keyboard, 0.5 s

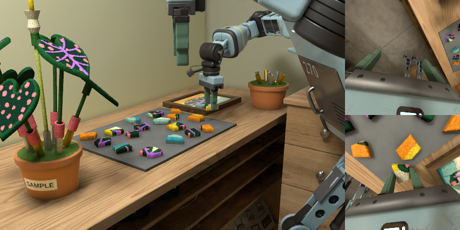R 144 397 1432, 0 100 -1, -42 0 91, 38. L 14 97 716, 0 100 1, -4 -1 100, 110. Base. Camera 470, 0 29 96, 100 2 0

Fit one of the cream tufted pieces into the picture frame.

R> a32 r5 w89 e29 x10
